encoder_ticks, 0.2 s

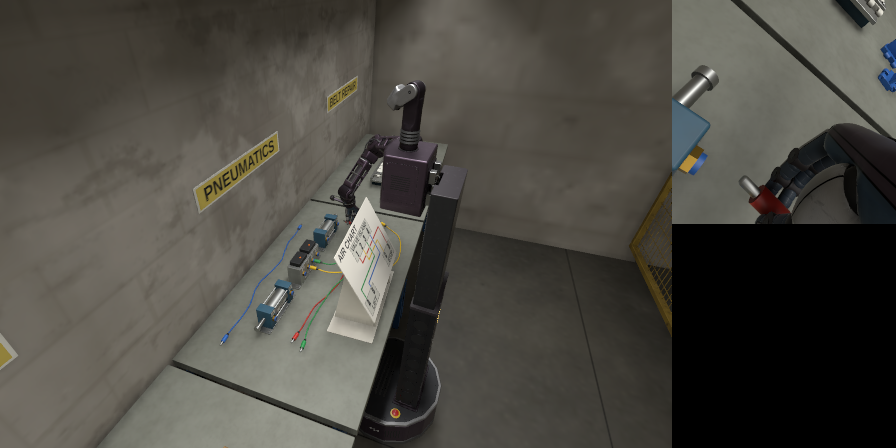R joints 68 49 -125 92 -121 62 -22, 374 -298 86, -3 28 -96, -11 -95 -28, 11, tips 14 24 105, 21 47 105, 6 47 105, -9 36 47, -18 35 42. Torso joints 935. Base. Camera -197 1148 1132, 34 -75 -56, -91 -41 0
2825,2602,629,3094,673,2754,1803,11,14,24,105,21,47,105,6,47,105,-9,36,47,-18,35,42,935,0,0,2048

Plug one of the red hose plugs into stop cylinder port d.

2770,2579,655,3008,644,2701,1702,0,15,42,99,19,39,102,5,39,102,-9,36,47,-18,35,42,933,0,0,2048
